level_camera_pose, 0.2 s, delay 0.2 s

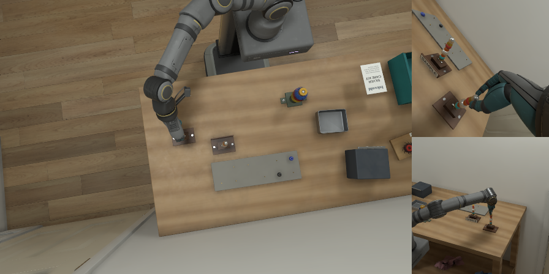R -90 877 110, 0 100 0, 27 0 -96, 8, tips 13 25 105, 13 53 106, 6 38 58. Base. Camera 1011, 0 99 11, 100 0 0
R477719277500600500527500404008t500500500i500500500m500500500 B500500500

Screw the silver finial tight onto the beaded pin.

R477719277500600500527500404000t489507500i510493500m500500499
